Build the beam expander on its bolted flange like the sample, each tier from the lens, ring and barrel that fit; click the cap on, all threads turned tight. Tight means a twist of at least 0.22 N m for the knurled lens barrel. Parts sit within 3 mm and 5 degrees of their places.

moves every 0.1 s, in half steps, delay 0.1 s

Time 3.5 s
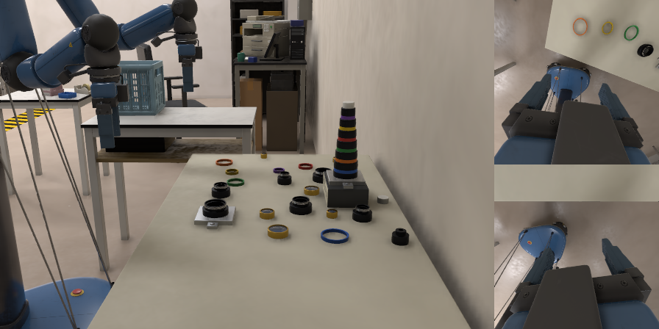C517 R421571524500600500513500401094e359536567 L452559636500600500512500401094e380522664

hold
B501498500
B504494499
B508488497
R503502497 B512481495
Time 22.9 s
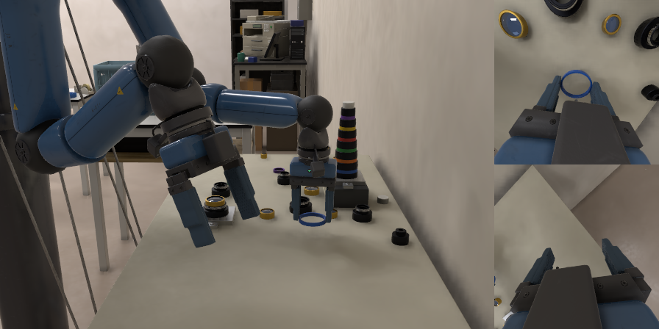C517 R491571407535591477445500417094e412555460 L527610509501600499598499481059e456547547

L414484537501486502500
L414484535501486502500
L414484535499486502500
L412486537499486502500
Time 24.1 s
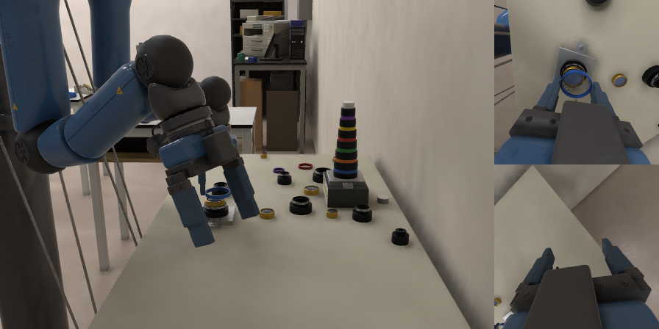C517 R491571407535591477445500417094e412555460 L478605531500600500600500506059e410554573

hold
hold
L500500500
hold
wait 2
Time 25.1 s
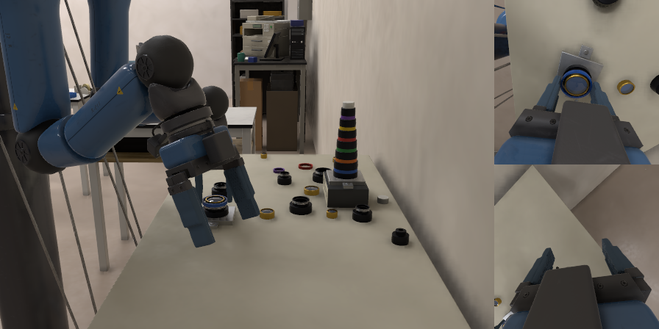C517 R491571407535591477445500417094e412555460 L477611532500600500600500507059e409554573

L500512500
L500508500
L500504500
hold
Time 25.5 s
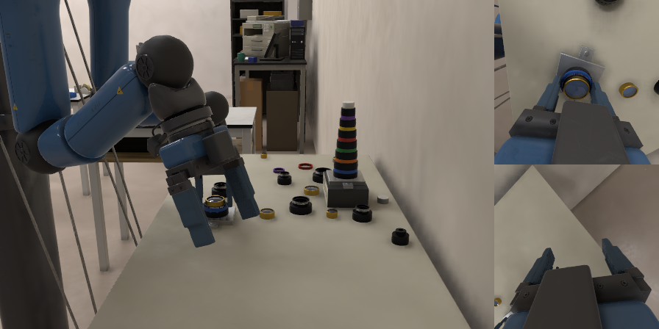C517 R491571407535591477445500417094e412555460 L477613532500600500600500507059e409554573

hold
L500500500500500500510
L500500500500500500508
hold
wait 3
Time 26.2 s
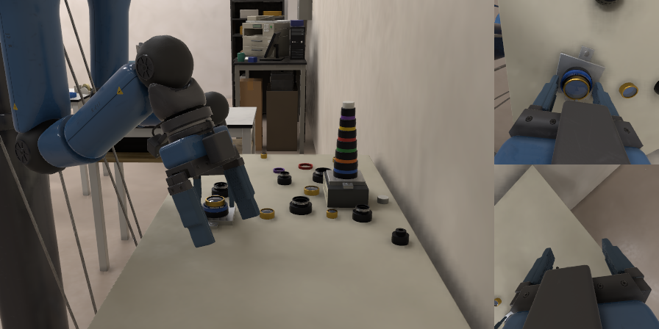C517 R491571407535591477445500417094e412555460 L477613532500600500600500507067e409554573

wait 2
L500482500500498500507
L501466504500494500500
L510462525500488500500
L522468551500486500500
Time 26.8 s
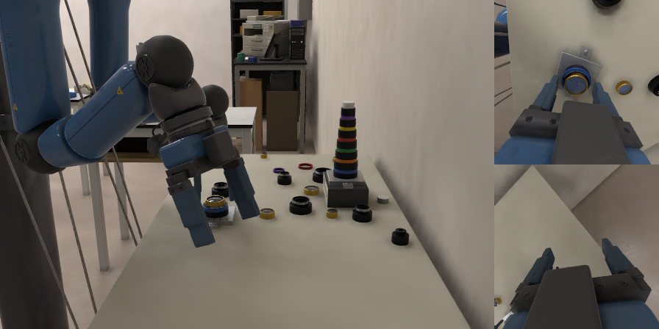C517 R491571407535591477445500417094e412555460 L478607534500600500599500512067e409554573

L534482575500484500500
L545496590500484500500
L552502592501486498500
L557504589502486499500
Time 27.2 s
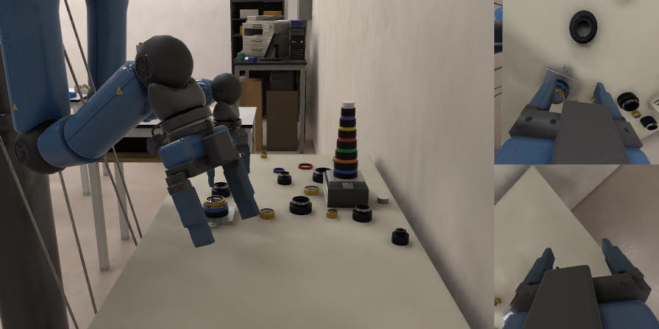C517 R491571407535591477445500417094e412555460 L488605552500600499597500523074e410555568

L562504587502484501500
L567504584502484501500
L572506581502484499500
L577506576502484499500
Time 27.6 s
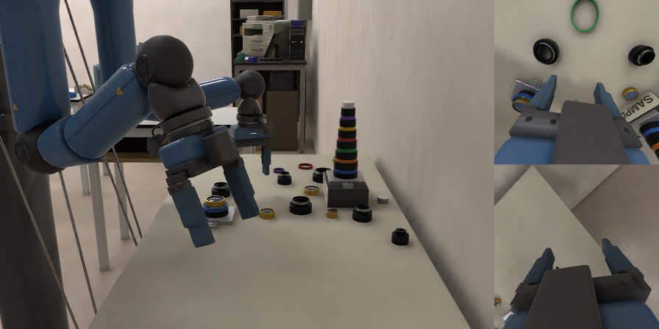C517 R491571407535591477445500417094e412555460 L502606570500600499594500535074e423555566

L583504571502486501500
L584504565502486501500
L588504558501484498500
L594504553501484498500
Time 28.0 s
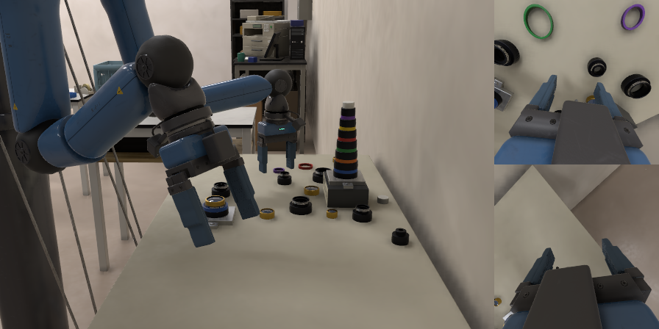C517 R491571407535591477445500417094e412555460 L521607585500600499589501546074e443553570

L595502550502486501500
L596502544502486499500
L588504535501486498500
L574504526501488498500
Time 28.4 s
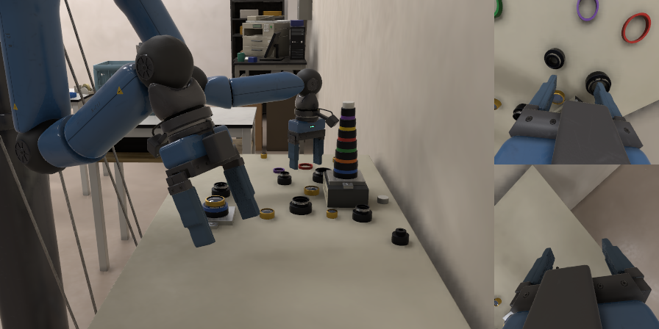C517 R491571407535591477445500417094e412555460 L542608594499600500583501556074e465544576

L556504517
L535506509501498498500
L517504505
hold
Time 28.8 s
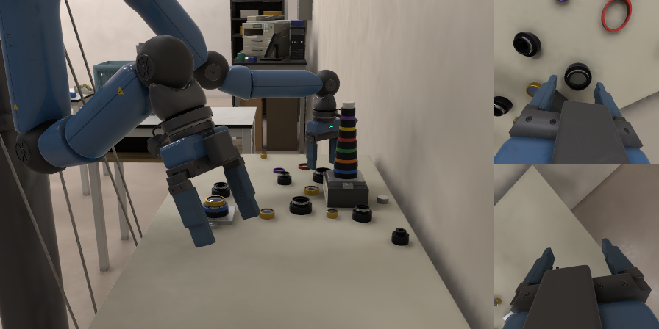C517 R491571407535591477445500417094e412555460 L551610597500600500581500558074e474538578

L502500501
hold
hold
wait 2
L498514499
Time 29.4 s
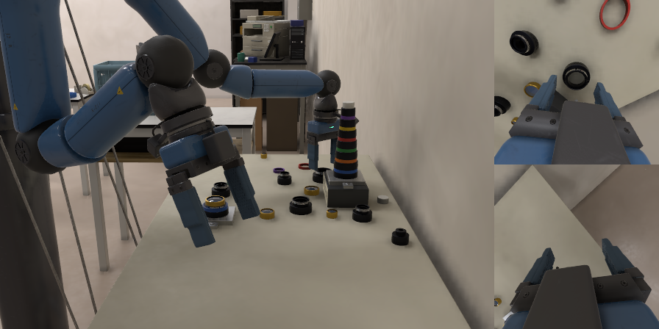C517 R491571407535591477445500417094e412555460 L551610597500600500581500558074e474538578

L498528501
L498534501
L499534502
L500526500
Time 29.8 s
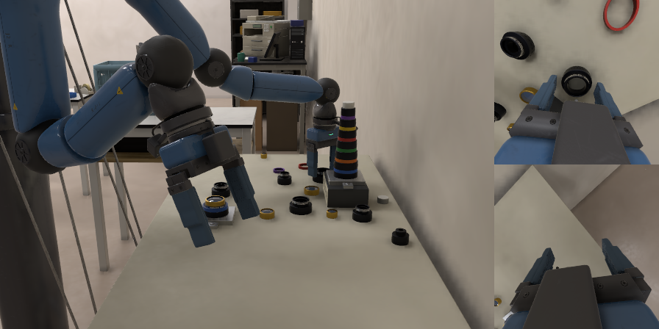C517 R491571407535591477445500417094e412555460 L550617597500600500581500558074e476536579

L500514500
L500506500
hold
hold
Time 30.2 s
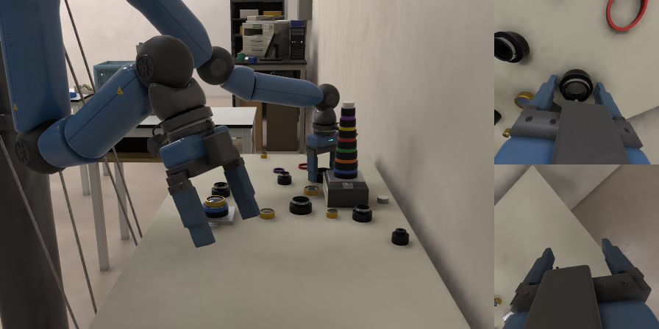C517 R491571407535591477445500417094e412555460 L551619597500600500581500558074e477536579

L498500499500500500477
hold
hold
hold
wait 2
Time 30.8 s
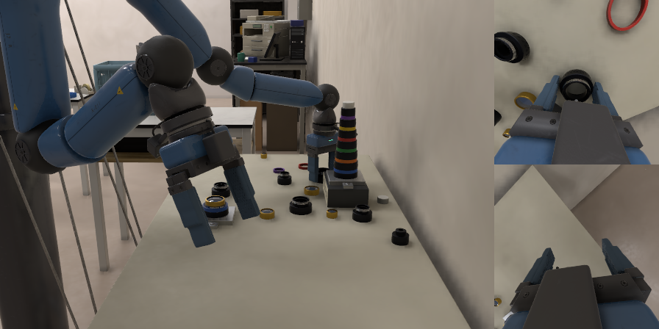C517 R491571407535591477445500417094e412555460 L551619597500600500581500558059e476536579

hold
hold
L498482499500498500500
L492464498
L473454491500496500500
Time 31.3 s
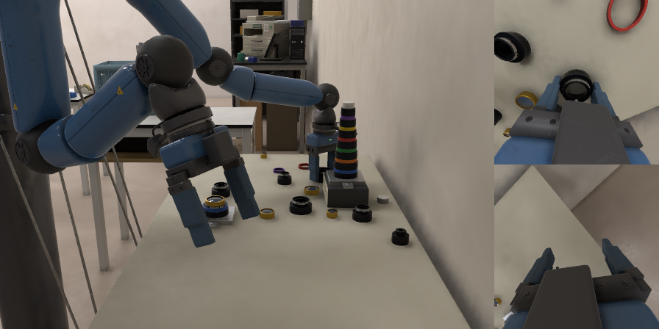C517 R492571407535591477445500417094e412555460 L550616597500600500581500559059e474538578

L449454482499494502500
L425462472499494502500
L408474464500496500500
L402486456500496500500
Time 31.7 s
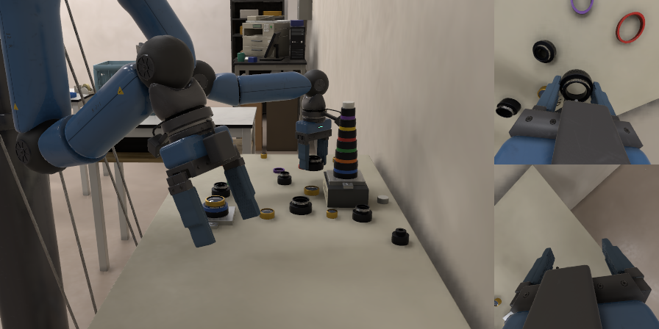C517 R491571407535591477445500417094e412555460 L537607593501600500579499562059e456548574

L404494450499494502500
L407496445499494502500
L410496441499494502500
L414496434499494502500
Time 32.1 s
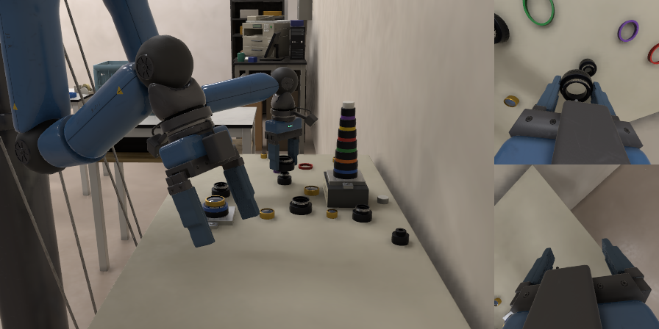C517 R491571407535591477445500417094e412555460 L516606582501600500576499565059e435554568

L417496429499496502500
L422496426500496500500
L428496421498494499500
L433496416498494501500
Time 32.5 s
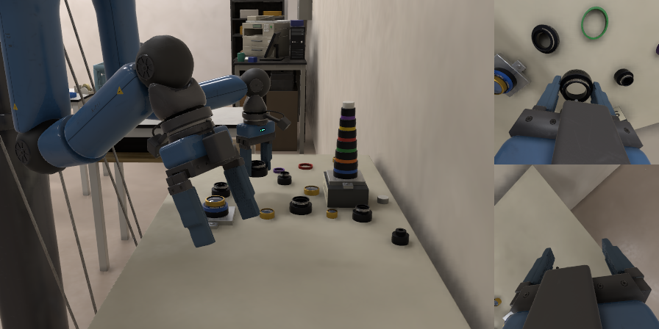C517 R491571407535591477445500417094e412555460 L498604566501600501573499568059e416555566

L438496412499494502500
L443498409
L450498408498496499500
L458500417498494499500
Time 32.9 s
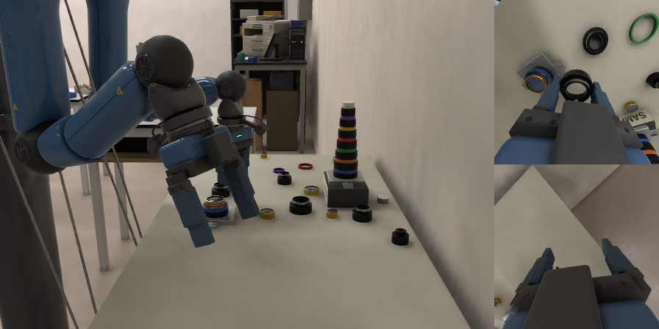C517 R491571407535591477445500417094e412555460 L485604547500600501571499570059e408554571

L467504427498496501500
L479510447498498501500
L488512466
L494508482
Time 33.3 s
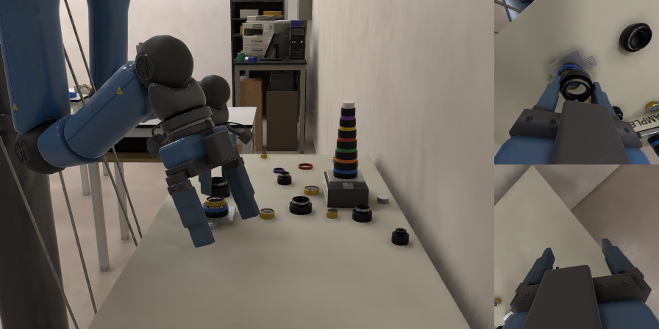C517 R491571407535591477445500417094e412555460 L478605533500600501569500572059e409554573

L498504493
hold
hold
hold
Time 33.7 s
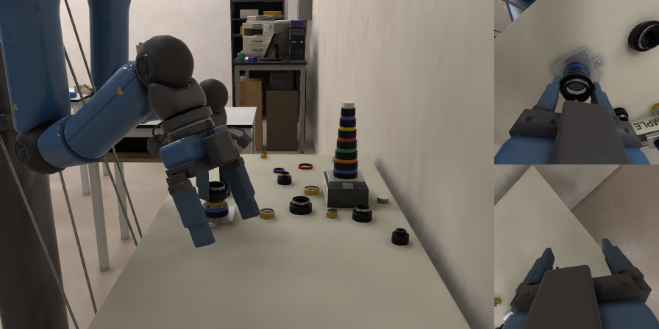C517 R491571407535591477445500417094e412555460 L477606532500600500569500572059e409554573

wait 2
L501508498
L501516498
L500516500
L500512500
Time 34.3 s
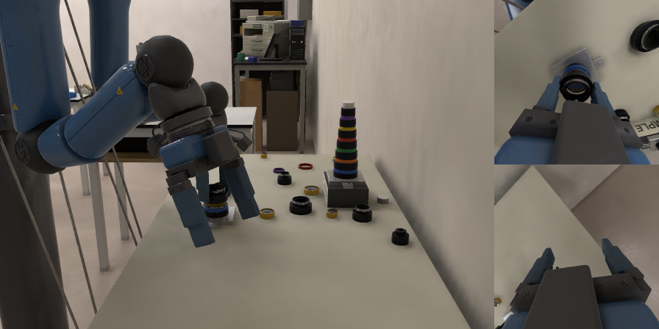C517 R491571407535591477445500417094e412555460 L477608531500600500569500572059e409554573

L500508500
L500506500
hold
hold
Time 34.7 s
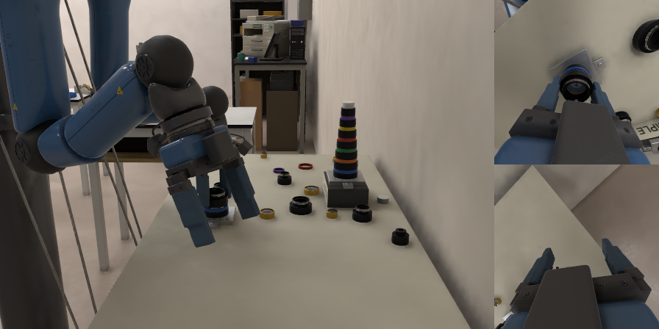C517 R491571407535591477445500417094e412555460 L477610531500600500569500572059e409554573

L500504500500546500500
L500504500500592500500
L500504500500608500500
L500504500500610500500
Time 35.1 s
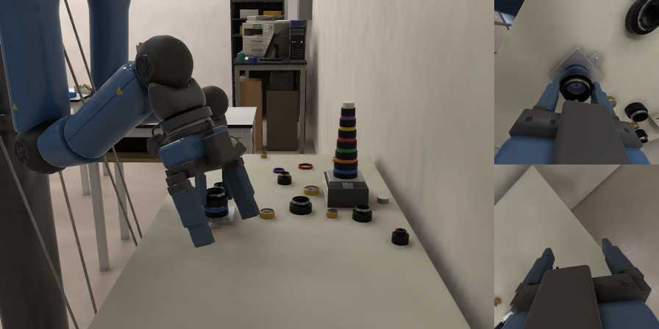C517 R491571407535591477445500417094e412555460 L477610531500600500593500536059e409554573

L500504500500610500500
L500502500500610500500
L500502500500610500500
L500502500500610500500
